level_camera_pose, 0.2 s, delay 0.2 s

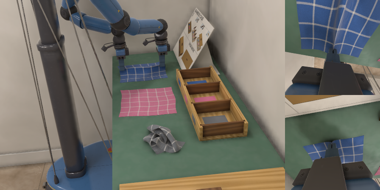R 58 790 1818, 0 100 0, 11 0 -99, 2. L -170 789 1793, 0 100 0, 11 0 -99, 2. Base. Camera 825, -3 47 88, 100 7 0
R514698704500600500511500401002 L458697698500600500511500401002 B500500500

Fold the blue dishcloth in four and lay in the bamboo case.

R514696704500600500511500401000 L458696698499600500511500401000
